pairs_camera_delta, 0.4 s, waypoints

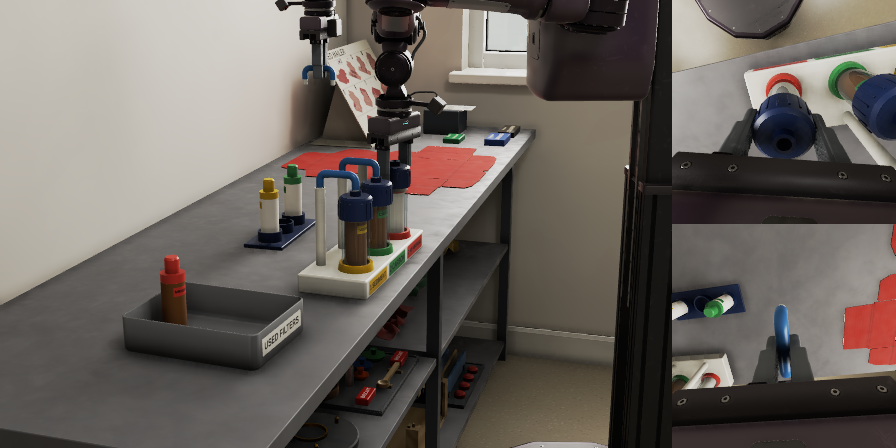R -34 -325 2194, 1 96 27, 36 -25 90, 11. L 108 -84 1903, 1 96 27, -59 22 -78, 57. Base. Camera 582, -1 -96 -27

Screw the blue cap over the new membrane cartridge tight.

R: position x=+0 y=+0 z=+0 grip=-10 | L: position x=+1 y=+0 z=+0 rotation rx=+0.5 ry=+44.5 rz=+12.4 grip=-8 | base forward=+0 left=+0 turn_left=+0.0
